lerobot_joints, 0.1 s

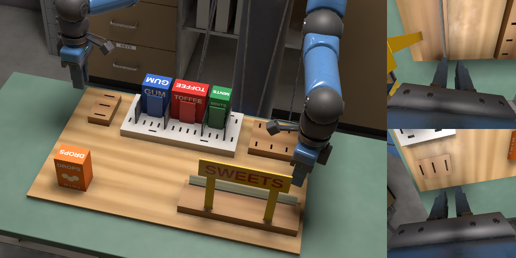R joints 0 29 79 0 -108 73, 601 -220 154, 0 0 -100, 96 29 0, 20. L joints 19 30 72 3 -103 75, 580 380 121, 0 -5 -100, -100 -7 0, 20. Torso joints 830. Base. Camera 1453 538 1078, -64 -32 -70, -49 87 5
{"right_j1.pos": 0.5, "right_j2.pos": 28.8, "right_j3.pos": 79.2, "right_j4.pos": 0.0, "right_j5.pos": -108.0, "right_j6.pos": 72.8, "right_grip.pos": 22, "left_j1.pos": 19.3, "left_j2.pos": 29.5, "left_j3.pos": 72.1, "left_j4.pos": 2.7, "left_j5.pos": -102.5, "left_j6.pos": 75.1, "left_grip.pos": 21, "t1.pos": 830.5, "forward.pos": 0.0, "left.pos": 0.0, "turn_left.pos": 0.0}

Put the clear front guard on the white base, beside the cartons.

{"right_j1.pos": 0.5, "right_j2.pos": 28.8, "right_j3.pos": 79.2, "right_j4.pos": 0.0, "right_j5.pos": -108.0, "right_j6.pos": 72.8, "right_grip.pos": 22, "left_j1.pos": 21.9, "left_j2.pos": 31.7, "left_j3.pos": 67.1, "left_j4.pos": 3.6, "left_j5.pos": -99.2, "left_j6.pos": 81.8, "left_grip.pos": 21, "t1.pos": 830.4, "forward.pos": 0.1, "left.pos": 0.1, "turn_left.pos": 0.0}
